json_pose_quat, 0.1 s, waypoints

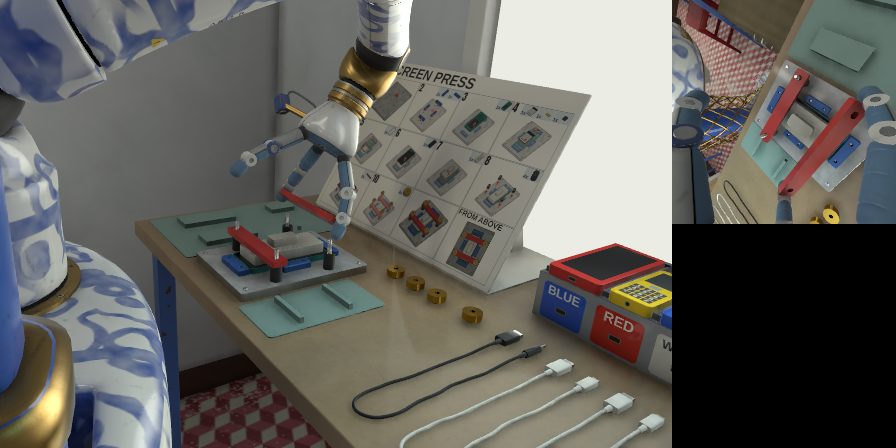R 314 -333 96, -12 54 -83, 20 -81 -55, 142, tips 0 -92 141, 83 42 141, -72 42 144. Base. Camera -441 -117 359, 88 -33 -35, -33 -94 6
{"arm": {"position": [0.314, -0.333, 0.096], "rotation": [0.289, -0.950, -0.115, 0.028], "gripper": 0.142, "thumb": [0.000, -0.092, 0.141], "index": [0.083, 0.042, 0.141], "middle": [-0.072, 0.042, 0.144]}, "base": [0.000, 0.000, 0.000]}

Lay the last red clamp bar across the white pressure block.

{"arm": {"position": [0.314, -0.333, 0.088], "thumb": [0.000, -0.092, 0.142], "index": [0.071, 0.040, 0.146], "middle": [-0.061, 0.040, 0.148]}, "base": [-0.001, 0.001, 0.000]}
